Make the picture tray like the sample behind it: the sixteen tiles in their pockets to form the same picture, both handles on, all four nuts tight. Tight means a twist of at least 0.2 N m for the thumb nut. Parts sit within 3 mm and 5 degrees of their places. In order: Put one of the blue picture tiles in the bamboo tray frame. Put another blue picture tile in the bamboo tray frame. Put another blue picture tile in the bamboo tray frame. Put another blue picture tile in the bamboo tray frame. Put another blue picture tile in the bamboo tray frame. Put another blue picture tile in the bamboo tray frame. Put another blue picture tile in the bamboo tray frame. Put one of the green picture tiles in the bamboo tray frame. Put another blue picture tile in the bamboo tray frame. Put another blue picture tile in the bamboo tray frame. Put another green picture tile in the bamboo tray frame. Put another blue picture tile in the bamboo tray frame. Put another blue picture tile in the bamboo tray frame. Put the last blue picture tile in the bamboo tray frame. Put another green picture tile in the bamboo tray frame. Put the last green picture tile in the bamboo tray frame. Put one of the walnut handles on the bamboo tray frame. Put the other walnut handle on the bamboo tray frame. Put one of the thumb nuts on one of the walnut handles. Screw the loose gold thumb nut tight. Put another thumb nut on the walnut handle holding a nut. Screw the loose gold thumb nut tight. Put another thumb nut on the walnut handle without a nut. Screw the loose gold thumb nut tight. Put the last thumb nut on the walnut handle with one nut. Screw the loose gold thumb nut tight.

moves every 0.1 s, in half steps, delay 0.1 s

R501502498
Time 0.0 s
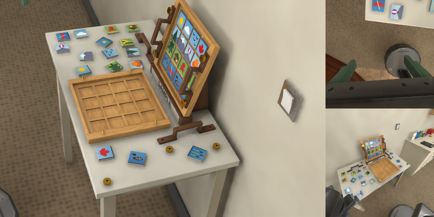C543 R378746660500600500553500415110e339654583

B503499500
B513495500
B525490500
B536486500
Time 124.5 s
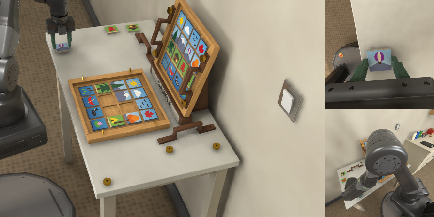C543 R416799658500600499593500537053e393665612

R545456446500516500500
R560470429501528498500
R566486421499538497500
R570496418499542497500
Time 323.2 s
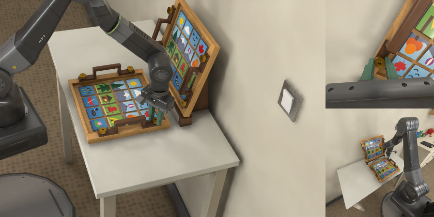C543 R517794547500600500421500561023e454668555

hold
R497504501
R497504501500494500500
R498504499500456500500
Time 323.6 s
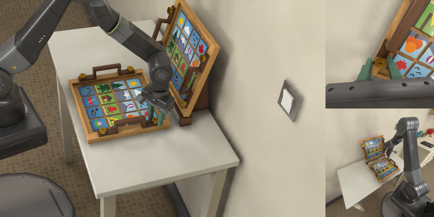C543 R517794547500600500422500562033e454668555

R498504499500418500500
R498504499500402500500
R499504502500398500500
R499502502500398500500
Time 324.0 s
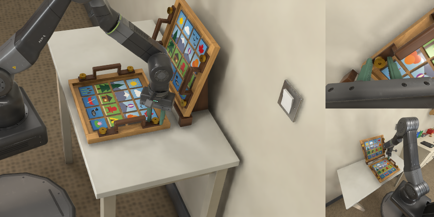C543 R517794547500600500401500515033e454668555

R498502499500398500500
R498504499500398500500
R498504499500398500500
R500502500500398500500
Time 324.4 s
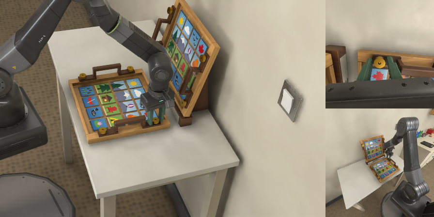C543 R517794547500600500420500440033e454668555

R500502500500398500500
R497504501500398500500
R497504501500406500480
R500502500500442500500
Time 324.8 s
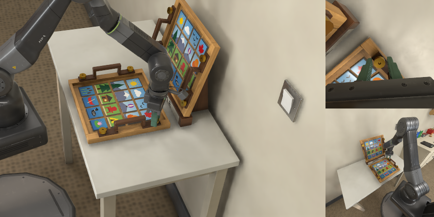C543 R517794547500600500486500401033e454668555

hold
R498504499
hold
hold
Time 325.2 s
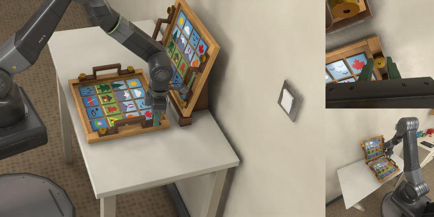C543 R517794547500600500511500401024e454668555

hold
hold
R498504499500546500500
R498504499500592500500
R498504499500606500500
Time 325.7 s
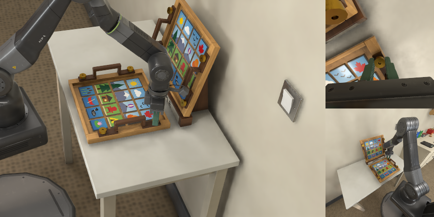C543 R517794547500600500487500401023e454668555

R497504501500608500500
R497504501500610500500
R497504501500610500500
R497504501500610500500
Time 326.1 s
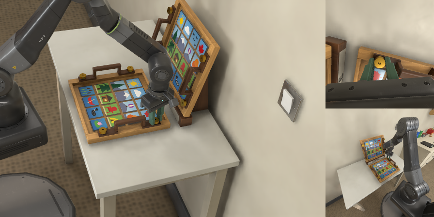C543 R517794547500600500418500443023e454668555

R498504499500602500500
R500504500500564500500
hold
R500504500500504500500
